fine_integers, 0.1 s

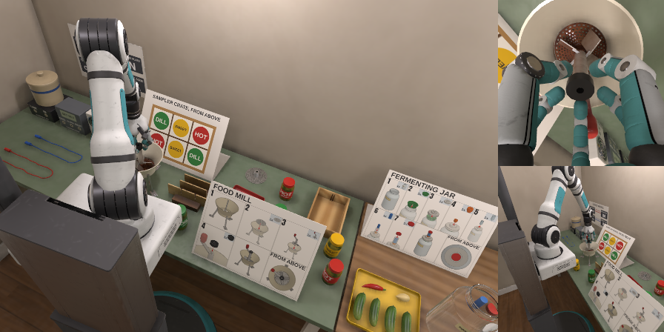R 484 253 993, 0 0 -100, -2 100 0, 41, tips 0 -29 146, 28 -9 147, 17 23 147, -17 23 146, -27 -9 146. Base. Camera -347 -399 1924, 69 16 -71, 32 -94 10
48428,25268,99285,255,-31412,-30,4139,0,-2873,14636,2752,-881,14712,1667,2331,14660,-1718,2298,14617,-2732,-866,14642,0,0,0

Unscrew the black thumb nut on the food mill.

48457,25178,99280,-6817,-30661,-12,4136,0,-2885,14612,2764,-893,14709,1628,2367,14655,-1741,2314,14614,-2685,-865,14637,-20,-15,1
